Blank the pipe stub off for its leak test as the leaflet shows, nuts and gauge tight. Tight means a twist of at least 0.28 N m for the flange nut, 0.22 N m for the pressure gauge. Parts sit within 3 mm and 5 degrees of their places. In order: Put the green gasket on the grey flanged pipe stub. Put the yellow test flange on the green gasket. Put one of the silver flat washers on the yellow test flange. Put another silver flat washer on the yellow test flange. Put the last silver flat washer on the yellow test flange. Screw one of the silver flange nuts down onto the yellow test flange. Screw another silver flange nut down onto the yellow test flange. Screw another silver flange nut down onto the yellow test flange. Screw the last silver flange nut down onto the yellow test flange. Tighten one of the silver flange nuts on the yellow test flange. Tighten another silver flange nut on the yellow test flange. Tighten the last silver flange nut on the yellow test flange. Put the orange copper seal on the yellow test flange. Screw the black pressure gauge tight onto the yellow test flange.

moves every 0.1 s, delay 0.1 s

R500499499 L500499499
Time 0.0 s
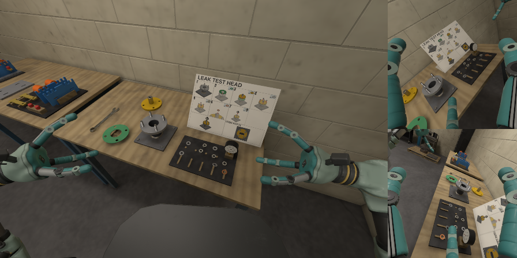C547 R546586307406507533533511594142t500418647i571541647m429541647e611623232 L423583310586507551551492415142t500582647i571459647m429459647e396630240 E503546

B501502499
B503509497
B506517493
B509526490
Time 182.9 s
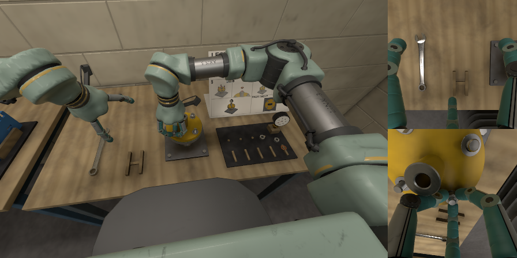C552 R480610332500600500490500400013t500485645i513506646m488508646e549547334 L428589334493588547580477556142t500582647i571459647m429459647e369533275 E492552

Rt502524485
Rt502524485
Rt502524485
Rt502524485
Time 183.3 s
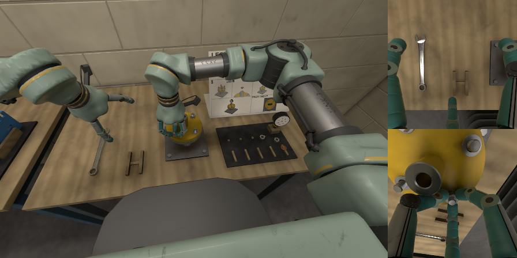C552 R480610332500600499493499400013t500485645i513506646m488507646e550547334 L428589334493588547580477556142t500582647i571459647m429459647e370533276 E492552

Rt502524485
R501499499500502500500t502524486
R501499499500504500500t502524486
R501499499500505500500t502524485
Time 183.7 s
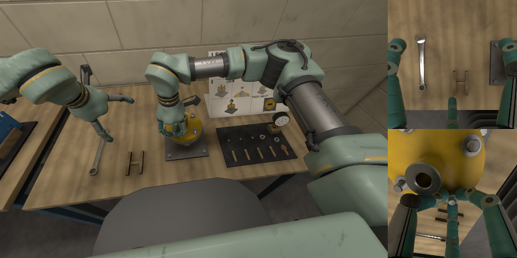C552 R480610332500600499492499400013t500485645i513506646m488507646e550547334 L428589334493588547580477556142t500582647i571459647m429459647e370533276 E492552

Rt502524485
Rt502524485
Rt502524485
Rt502524485i464489473
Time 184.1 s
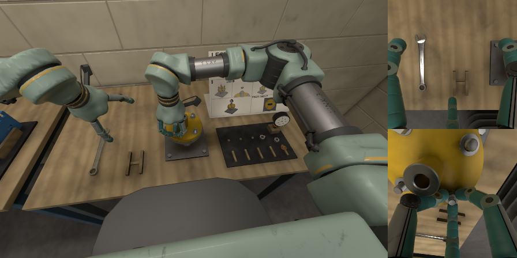C552 R480610332500600499489499401013t500485645i513506646m488507646e550547334 L428589334493588547580477556142t500582647i571459647m429459647e370533276 E492552

Rt502524485
Rt502524485
Rt502524485
R501499499501500500500t501515492i476493486m518484487
R501499499501498500500t500503499i495499498m503497498
R501498499501494500500t500499500i501500500m499500500
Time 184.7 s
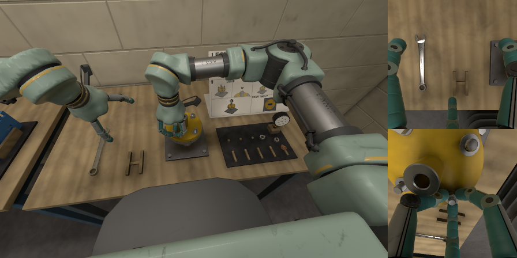C552 R480610332500600500490500401014t500485645i513506646m487508646e550547334 L428589334493588547580477556142t500582647i571459647m429459647e370533276 E492552

R501497499500492500500t500498500i502501500m498501500
R501497499500491500500t500497500i502502500m498501500
R501497499t500495500i505503500m495503500
Rt500494500i505504500m495503500
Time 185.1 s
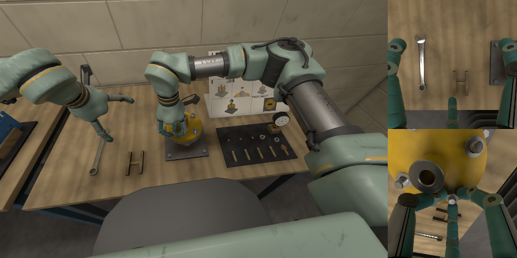C552 R480610332500600500500500400022t500480646i516509646m484510646e550545333 L428589334493588547580477556142t500582647i571459647m429459647e370533276 E492552

Rt500497500m495502500
Rt500498500
Rt500499501
R501494499
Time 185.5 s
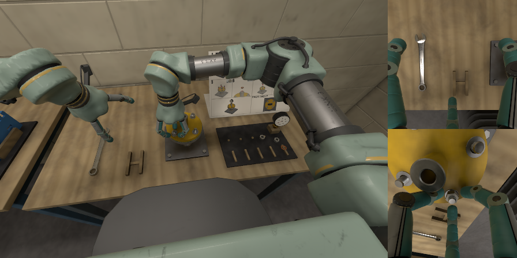C552 R480609332500600500501500400031t500476646i520512646m480512646e550545333 L428589334493588547580477556142t500582647i571459647m429459647e370533276 E492552

R501484499
R503470500500499500500
R509459500501495499500
R516458501501490498500
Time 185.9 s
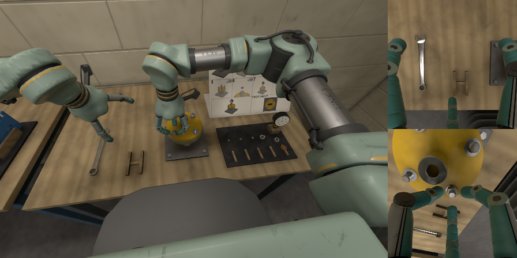C552 R481601332501600500502500400032t500476647i520512646m479512646e551539333 L428590334493588547580477556142t500582647i571459647m429459647e370533275 E492552

R524470501501484496500
R530484503501481495500
R533494503501479494500
R533498504501479494500
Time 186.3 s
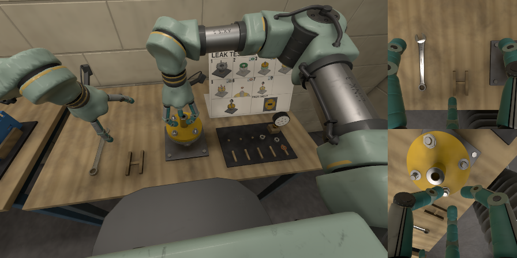C552 R490593334506600503524501403032t500476647i520512646m479512646e557530331 L428589334493588547580477556142t500582647i571459647m429459647e370533276 E492552

R533500503501478494500
R533501503501478494500
R533501503502478494500
R533503503502479494500
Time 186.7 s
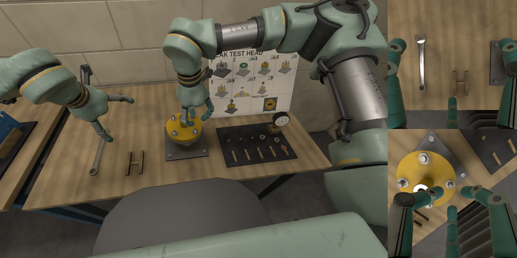C552 R502594336512599507550500414032t500476647i520512646m479512646e565526329 L428589334493588547580477556142t500582647i571459647m429459647e370533276 E492552

R533505503502479494500
R533507503501479494500
R533508503501479494500
R533510504502479494500
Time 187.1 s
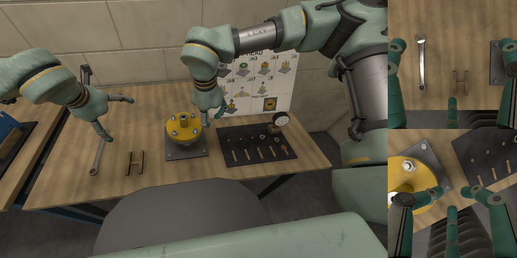C552 R514596337517598512571497430032t500476647i520512646m479512646e573524327 L428589334493588547580477556142t500582647i571459647m429459647e370533276 E492552

R533512503502479494500
R532513503502478494500
R533513503501478494500
R533513503501478494500
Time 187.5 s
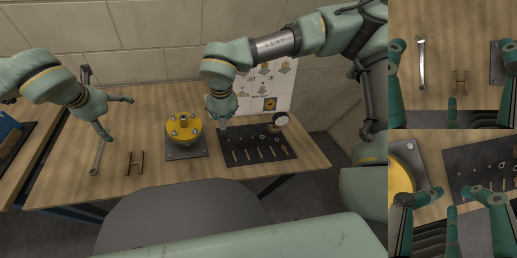C552 R526601339519596520587492452032t500476647i520512646m479512646e581524324 L428589334493588547580477556142t500582647i571459647m429459647e369533276 E492552

R533513503502479494500
R533513503502479494500
R532513503502479494500
R533513503501479494500
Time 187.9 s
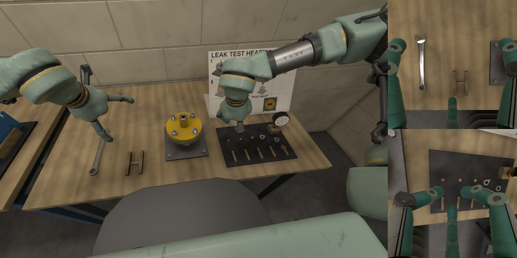C552 R537606341520594527596486477032t500476647i520512646m479512646e590524320 L428589334493588547580477556142t500582647i571459647m429459647e369533276 E492552

R533514503502479494500
R533514503502479494500
R532514502502478494500
R532513502501478494500
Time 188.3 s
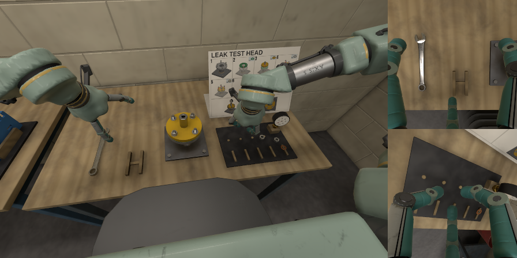C552 R549612343519592534598479503032t500476647i520512646m479512646e601526315 L428589334493588547580477556142t500582647i571459647m429459647e369533276 E492552

R533513503501479494500e533518480
R533513503502479494500e538527476
R533514503502479494500e539533473
R533513503502479494500e537530470
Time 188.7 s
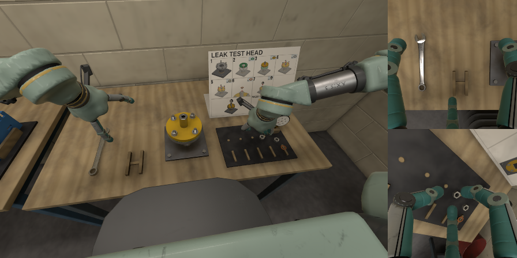C552 R561617345515590541591471529032t500476647i520512646m479512646e614534307 L428589334493588547580477556142t500582647i571459647m429459647e369533276 E492552

R531512503502480494500e533527469
R528511503501481495500e529524469
R523510502501485496500e522521474
R517506502501489497500e516516480
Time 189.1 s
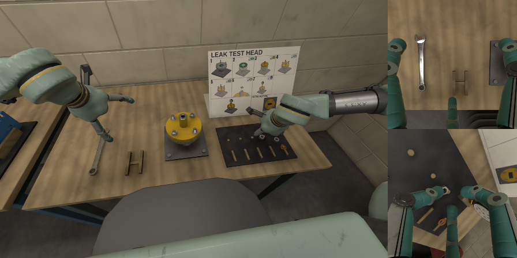C552 R571622346511589545580465549032t500476647i520512646m479512646e625543295 L428589334493588547580477556142t500582647i571459647m429459647e369533276 E492552

R509502500501494498500
hold
hold
hold
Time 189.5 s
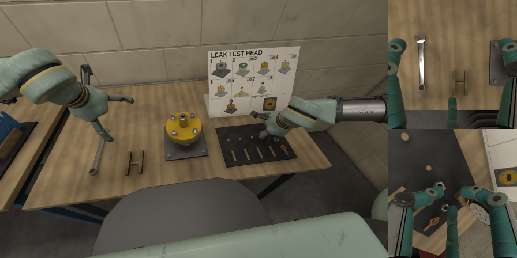C552 R574623347510588546577464553032t500476647i520512646m479512646e628546292 L428589334493588547580477556142t500582647i571459647m429459647e369533276 E492552

hold
hold
R499499499
R498499499
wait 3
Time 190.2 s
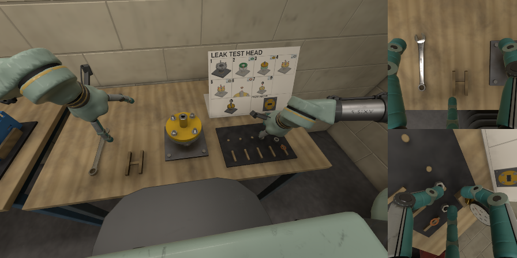C552 R573623347510588546577464553032t500476647i520512646m479512646e627546293 L428589334493588547580477556142t500582647i571459647m429459647e369533276 E492552

R500501499495500501500
R500505499491500502500
R500508501486500503500
R500510501483500504500
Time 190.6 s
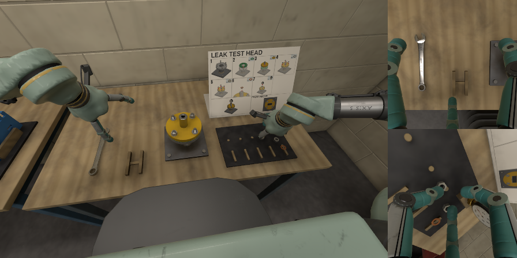C552 R573625347508592538577470556032t500476647i520512646m479512646e626545294 L428589334493588547580477556142t500582647i571459647m429459647e369533276 E492552

R500510501482500504500
R500511501481500504500
R500511501482500504500
R500510501483500504500
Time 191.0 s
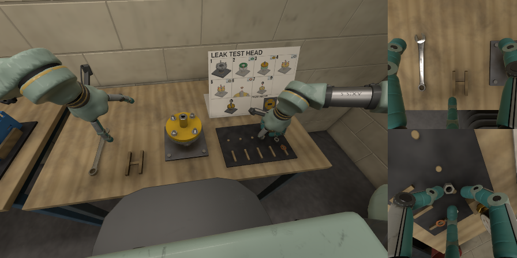C552 R573630347504599515578488561032t500476647i520512646m479512646e623545298 L428589334493588547580477556142t500582647i571459647m429459647e369533276 E492552

R499511501486500504500
R499512500490500503500
R499512499
R500510499498500500500
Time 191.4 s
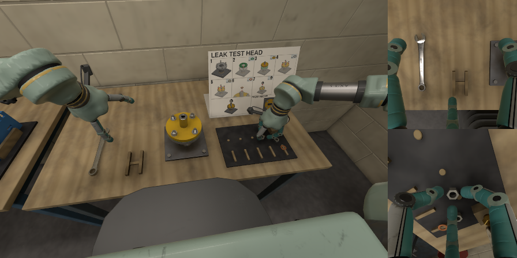C552 R573634347500600501579499562032t500476647i520512646m479512646e620546302 L428589334493588547580477556142t500582647i571459647m429459647e369533276 E492552

R500506498
R500502499
hold
R500499499
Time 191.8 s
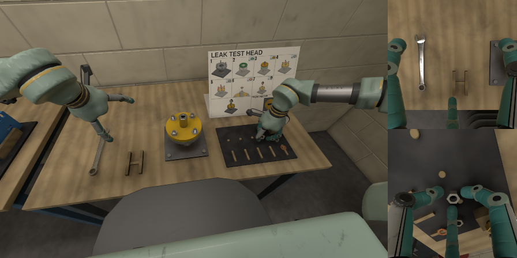C552 R573636347500600500579500562032t500476647i520512646m479512646e619547303 L428589334493588547580477556142t500582647i571459647m429459647e369533276 E492552

hold
Rt500504500i497498500m503499500
Rt500505500i496498500m504498500
Rt500505500
Rt500505500i496498500m504498500
Rt500505500i496498500m504498500
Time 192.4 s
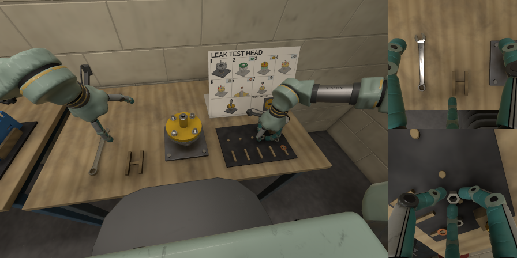C552 R573636347500600500579500562022t500481647i517510646m483510646e620547303 L428589334493588547580477556142t500582647i571459647m429459647e369533276 E492552

Rt500505500i496498500m504498500
Rt500505500i496498500m504498500
Rt500502499i498499499m502499499
Rt500505497i493496496m507496496
Rt500509495i488493493m512493493
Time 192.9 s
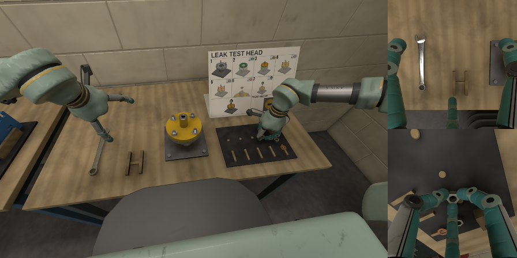C552 R573636347500600500579500562016t500485647i514508647m486508646e620547303 L428589334493588547580477556142t500582647i571459647m429459647e369533276 E492552

Rt500511494i487492492m513492492
Rt500510495
Rm512493493
Ri488493493
hold
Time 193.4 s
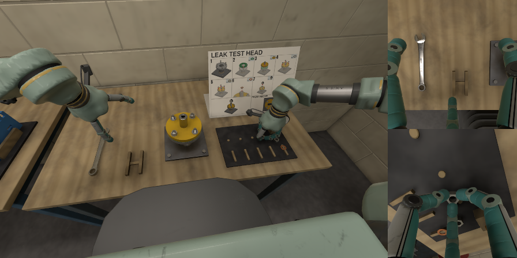C552 R573636347500600500579500562014t500486646i513508646m487508646e619547303 L428589334493588547580477556142t500582647i571459647m429459647e369533276 E492552

hold
R500491499
R498483499
R490475499502504500500
R479472500505508500500
R469473500509513500500
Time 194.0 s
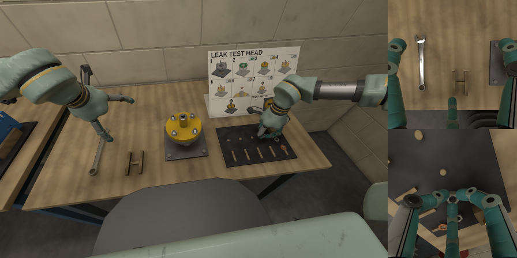C552 R571631347500600501580499560014t500486646i513508646m487508646e619544302 L428589334493588547580477556142t500582647i571459647m429459647e369533276 E492552

R463474500511515500500
R461477499513516502500e486489513
R460477500514516503500e484491515
R461478500514516505500
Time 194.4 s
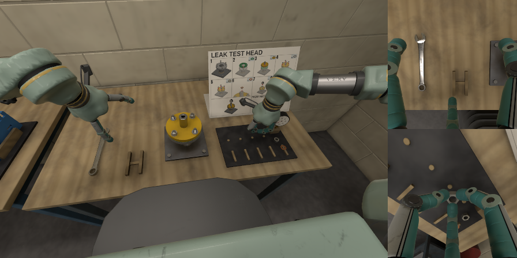C552 R558622347501599516590493543014t500486646i513508646m487508646e616540306 L428589334493588547580477556142t500582647i571459647m429459647e369533276 E492552

R461477500513516507500
R461477499511517508500
R459477500510516510500
R457476500508517511500
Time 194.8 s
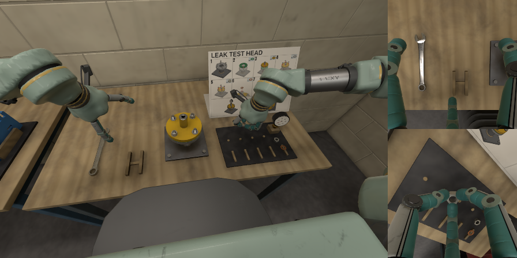C552 R544614348498595531597495523014t500486646i513508646m487508646e609539312 L428590334493588547580477556142t500582647i571459647m429459647e369533276 E492552

R456475501507517512500
R455474501504517512500
R455474501500517512500
R455474501496517512500
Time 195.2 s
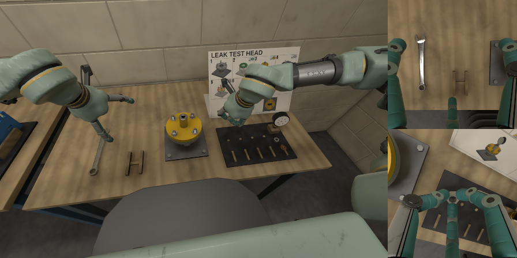C552 R527605349491592539600509502014t500486646i513508646m487508646e600538319 L428590334493588547580477556142t500582647i571459647m429459647e369533276 E492552

R455474502493517511500
R455477502491517509500
R456480502489517507500
R458485502488516504500
